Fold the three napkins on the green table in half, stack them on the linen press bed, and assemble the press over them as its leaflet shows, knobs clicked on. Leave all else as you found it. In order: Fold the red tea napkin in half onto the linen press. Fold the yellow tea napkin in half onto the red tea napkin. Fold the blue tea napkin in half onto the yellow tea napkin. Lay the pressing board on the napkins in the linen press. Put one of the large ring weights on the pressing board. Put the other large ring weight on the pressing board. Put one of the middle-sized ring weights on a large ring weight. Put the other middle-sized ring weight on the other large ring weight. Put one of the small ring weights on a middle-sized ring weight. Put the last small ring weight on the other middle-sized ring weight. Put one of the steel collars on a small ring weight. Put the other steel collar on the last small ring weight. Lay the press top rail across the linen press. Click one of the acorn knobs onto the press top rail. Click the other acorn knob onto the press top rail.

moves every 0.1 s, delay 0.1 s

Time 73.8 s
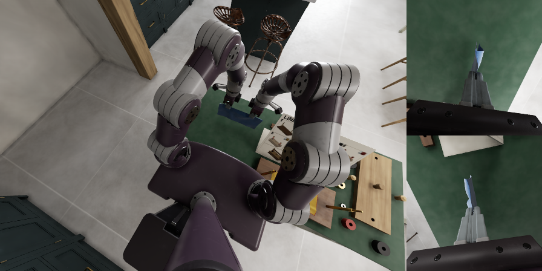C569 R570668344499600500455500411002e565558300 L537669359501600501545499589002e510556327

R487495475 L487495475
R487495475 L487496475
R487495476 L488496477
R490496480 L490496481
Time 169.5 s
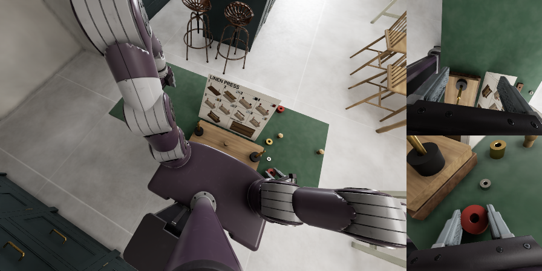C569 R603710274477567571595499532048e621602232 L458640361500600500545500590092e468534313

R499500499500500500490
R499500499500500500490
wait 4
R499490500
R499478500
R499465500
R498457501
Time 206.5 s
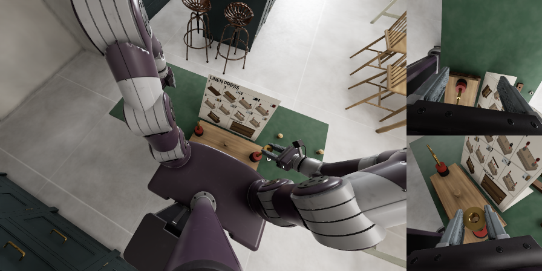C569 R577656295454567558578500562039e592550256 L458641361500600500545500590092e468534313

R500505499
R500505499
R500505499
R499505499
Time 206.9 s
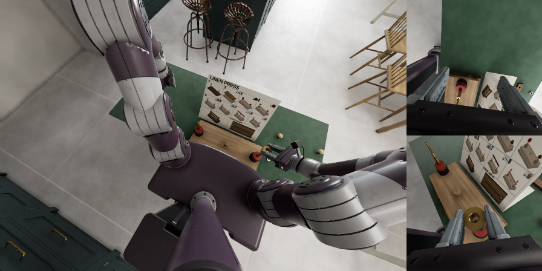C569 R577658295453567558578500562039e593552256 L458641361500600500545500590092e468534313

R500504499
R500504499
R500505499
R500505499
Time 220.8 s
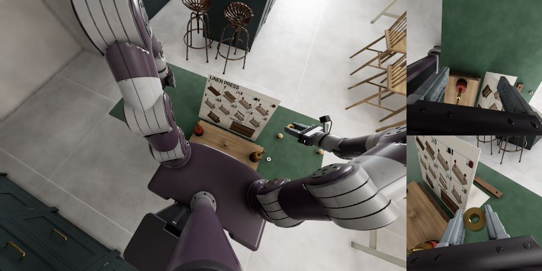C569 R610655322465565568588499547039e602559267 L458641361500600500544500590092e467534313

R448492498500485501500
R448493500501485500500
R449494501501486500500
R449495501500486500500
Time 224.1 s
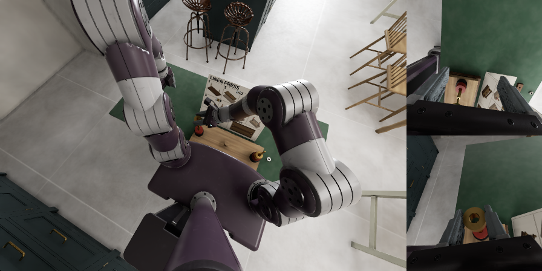C569 R493657335426564522528500596039e545560290 L458641361500600500545500590092e468534312

R501504498
R501505498
R501505498
R501505499
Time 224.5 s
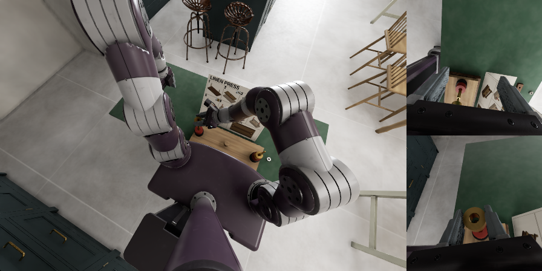C569 R493660335426564522529500596039e544562291 L458641361500600500545500590092e468534312

R501504499
R501504499
R501504498
R501505498
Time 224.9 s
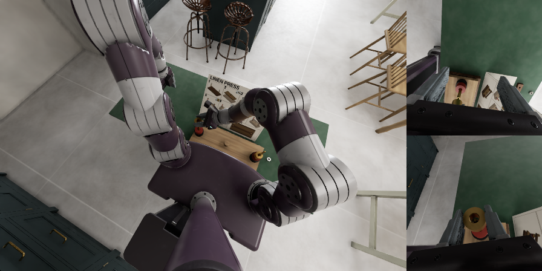C569 R493662335426564522528500596039e544564292 L458641361500600500545500590092e468534312

R500505498
R500505499
R501504499
R501504499
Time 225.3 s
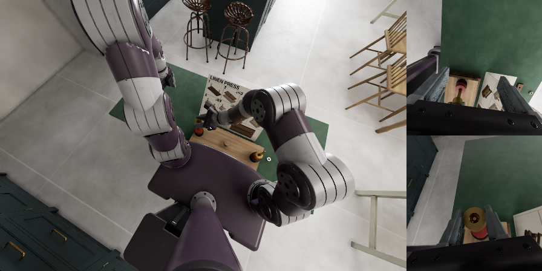C569 R493665335426564522529500596039e544566293 L458641361500600500545500590092e468534312

R501504498
R500505498
R500505498
R501504499
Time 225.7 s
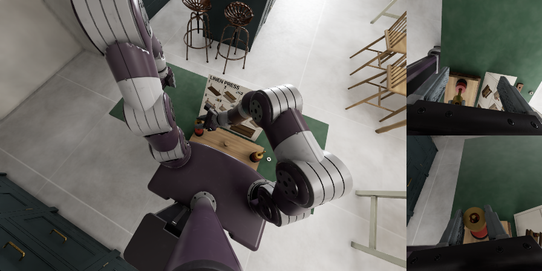C569 R493668335427564522529500596039e543568294 L458641361500600500545500590092e468534312

R501504499
R501504499
R500498499
hold
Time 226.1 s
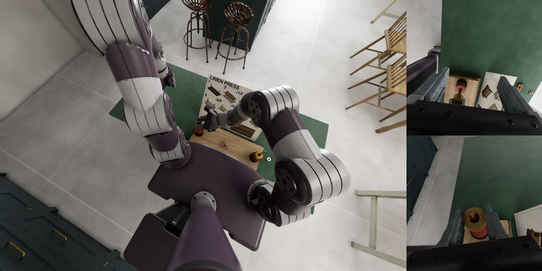C569 R493670335427564522529500596039e543570295 L458641361500600500545500590092e468534313

R500496498
hold
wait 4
R501499499
R502499499499500500500
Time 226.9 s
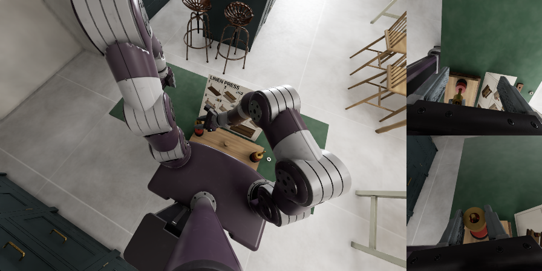C569 R493669335427564522529500596039e543569295 L458641361500600500545500590092e468534312

R502499498
R501501498
R501503499
R501505499
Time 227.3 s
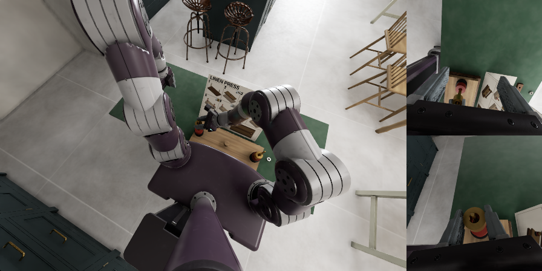C569 R493669335427564521529501596039e543569295 L458641361500600500545500590092e468534312

R501505498
R500504498
R500504498
R501505499
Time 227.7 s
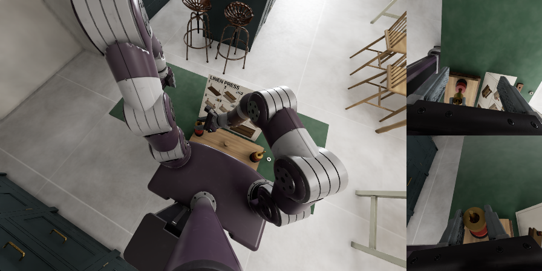C569 R493672335427564521529501596039e543571296 L458641361500600500545500590092e468534312

R501505499
R501504499
R500504499
R500505498
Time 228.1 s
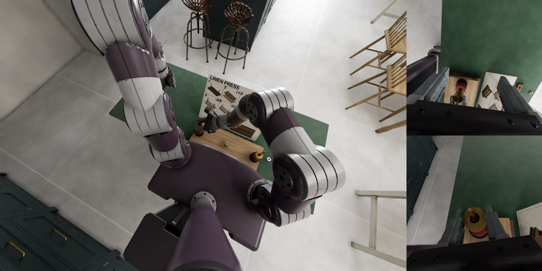C569 R493674335427564521528501596039e543573297 L458641361500600500545500590092e468534312

R501505498
R501504498
R501504499
R501504499
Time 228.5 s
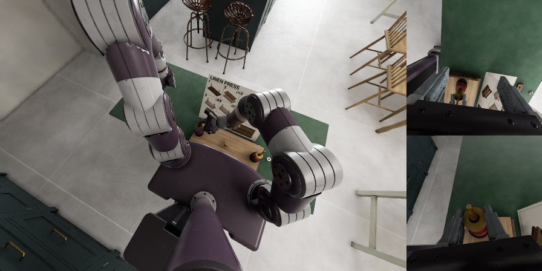C569 R493677335427564521529501596039e543575298 L458641361500600500545500590092e468534312

R501505498
R500505498
R500505498
R501504499
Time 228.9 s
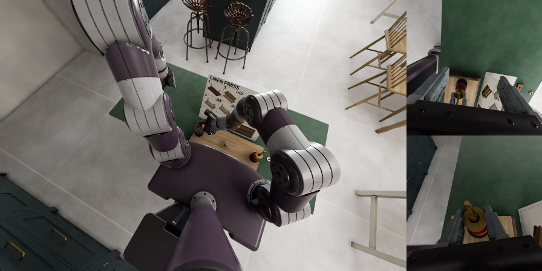C569 R493679335427564521529501596039e542578299 L458641361500600500545500590092e468534312

R501504499
R501504499
R500504498
R500505498
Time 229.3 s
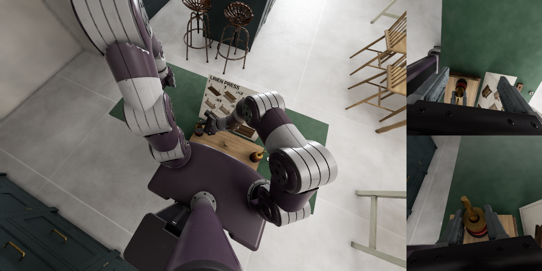C569 R493682335427564521529501596039e542580300 L458641361500600500545500590092e468534312

R500505498
R501504498
R501499499500500500500
hold
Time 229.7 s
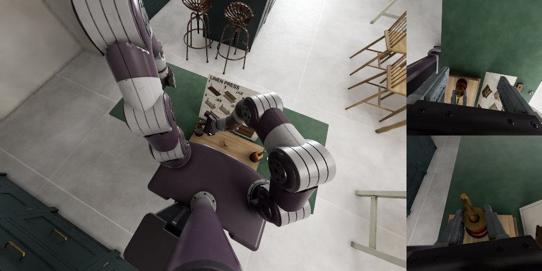C569 R493683336426564522528500596039e542581300 L458641361500600500545500590092e468534313

hold
hold
hold
hold
R501500498499500500519
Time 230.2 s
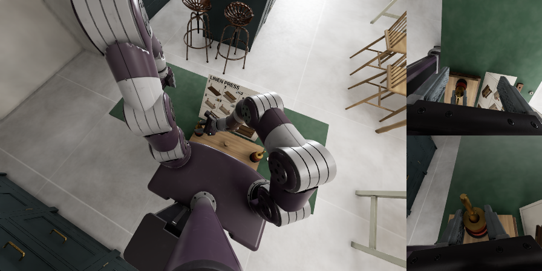C569 R493682335426564522528500596039e542581300 L458641361500600500545500590092e468534313

hold
hold
hold
hold
hold
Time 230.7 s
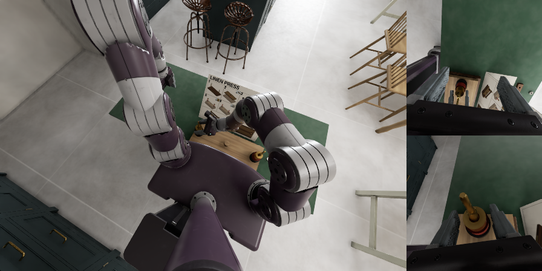C569 R493683335426564521528501596058e542581300 L458641361500600500545500590092e468534312

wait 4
R508491496
R517482494501501500500
R528474492
R536470490501501500497
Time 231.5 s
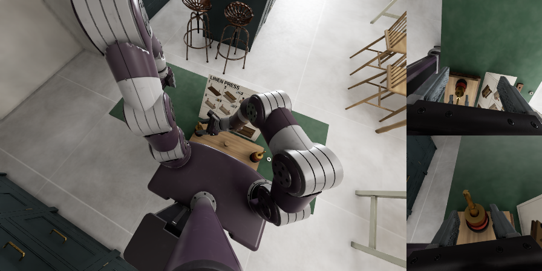C569 R498678334427564522529500596058e545577299 L458641361500600500545500590092e468534312

R542472490500503498500
R545476491499506497497
R546479493498508496500
R547481493498508496500
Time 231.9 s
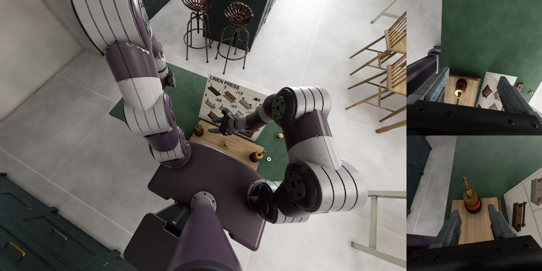C569 R515667330430566527536499593053e556565293 L458641361500600500545500590092e468534313

R549481493498509497500
R550482492498509497497
R550483492497508496500
R550483492497508496500
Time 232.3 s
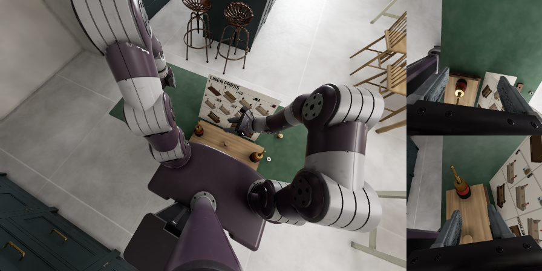C569 R536659328437570534547500588050e566556285 L458641361500600500545500590092e468534313

R549486490498509496500
R550488487498509496500
R549493484496509495500
R550497481495511495497
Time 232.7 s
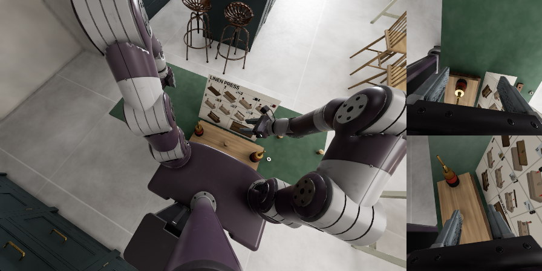C569 R556654323445574539558500582050e574549276 L458641361500600500545500590092e468534313

R549502478495511495500
R548505476495511495500
R547506475495511495500
R547506474494511495500
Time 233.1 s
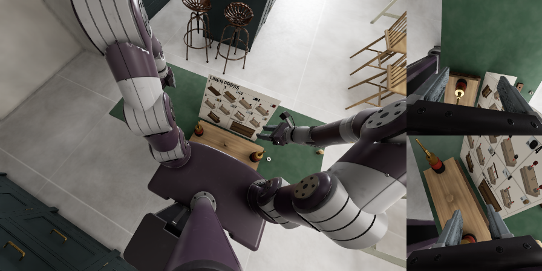C569 R576655314456579542570501571047e582546269 L458641361500600500545500590092e468534313

R547506475494511495500
R547508475494511495500
R545513475494511494500
R541521475494512494500
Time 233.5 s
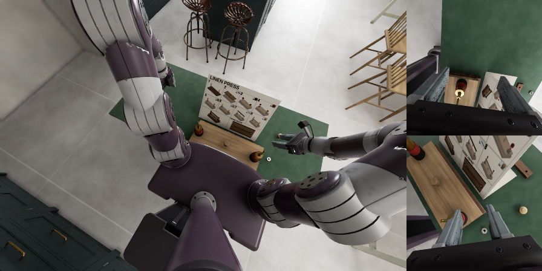C569 R595658304468585542580501560047e589546264 L458641361500600500545500590092e468534313

R531532478496511496500
R519542482498509498500
R507547487499507499500
R500549490499506499500
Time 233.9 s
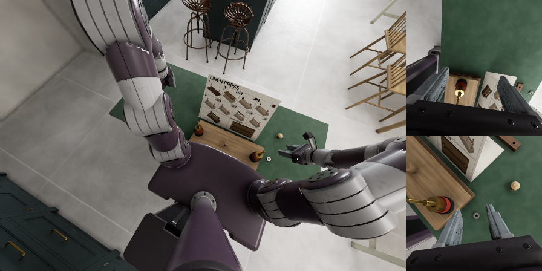C569 R606672296476588542588501548047e599555262 L458641361500600500545500590092e467534313

R497551491499505498500
R496548491500505499500
R496539492500505499500
R498527494
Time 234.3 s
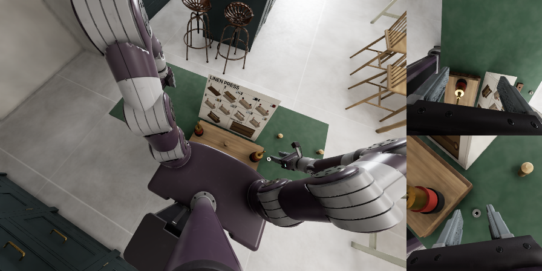C569 R606693293479588543591501541047e606572263 L458641361500600500545500590092e468534313

R499513497
R499504498500501499500
hold
hold
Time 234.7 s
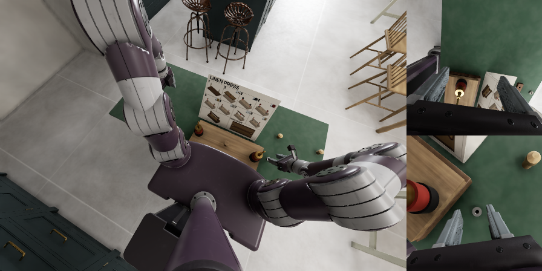C569 R605698292481588544592500539047e607579263 L458641361500600500545500590092e467534313

hold
hold
R500500500
R499500501
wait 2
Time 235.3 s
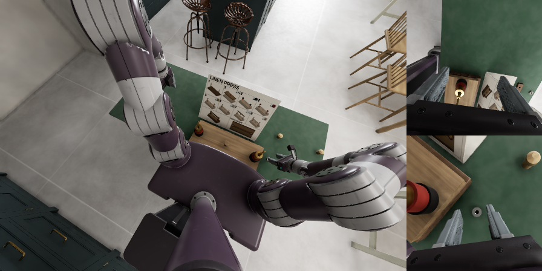C569 R605698293482588544592500539047e606579263 L458641361500600500545500590092e467534313

hold
R500503500
R500507501500500500497
R499511501
R500513502
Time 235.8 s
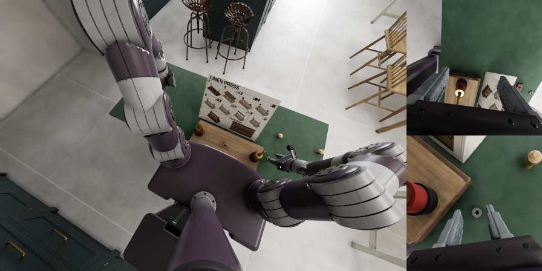C569 R605700293481588544592500539044e607581263 L458641361500600500545500590092e468534313

R499515502
R499515502499500500500
R500515501
R500514500500500499497
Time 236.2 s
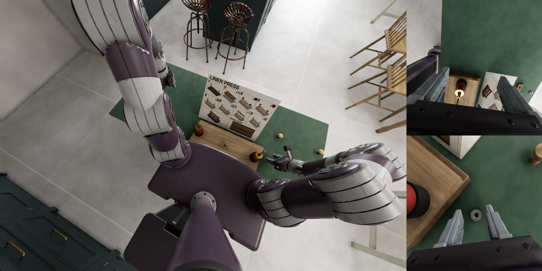C569 R605706294481588543592501539044e608587265 L458641361500600500545500590092e468534313

R499512499500500499497
R500508499500500500500
R500503499
hold
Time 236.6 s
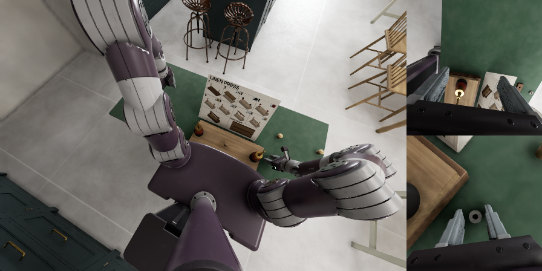C569 R605711294481588543592500540041e608592266 L458641361500600500545500590092e468534313

hold
hold
hold
R499500500500500500460
hold
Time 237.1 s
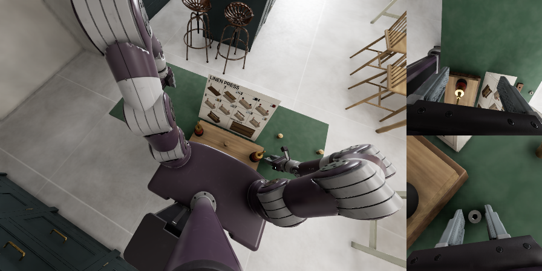C569 R605712294481588543592500539040e609592266 L458641361500600500545500590092e468534313

hold
hold
R500499499
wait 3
R500491499
R500481499
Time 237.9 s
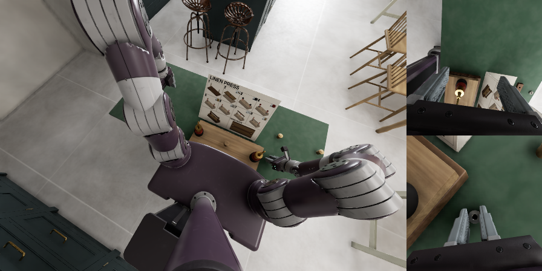C569 R605711294481588543592501539023e609592266 L458641361500600500545500590092e467534313

R501471499
R501464499501499500500
R500461499
R498461498
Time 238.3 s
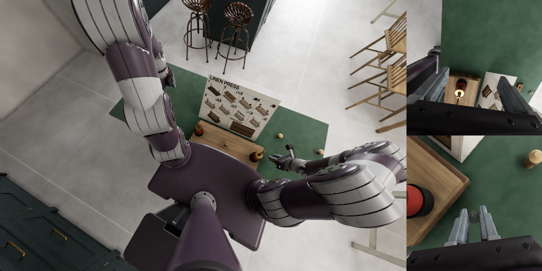C569 R605699294482588543592499540023e607582264 L458641361500600500545500590092e468534313

R495462498500498500500
R492462499500496500500
R489462499500495501500
R486463498500494501500
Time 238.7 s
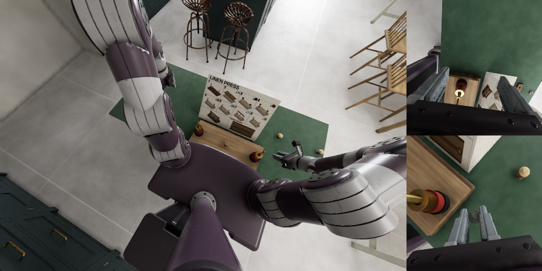C569 R603683294481588543591499542023e601567262 L458641361500600500545500590092e468534313

R485464498500494501500
R485464498500494501500
R484463498500494501500
R482465498500494501500
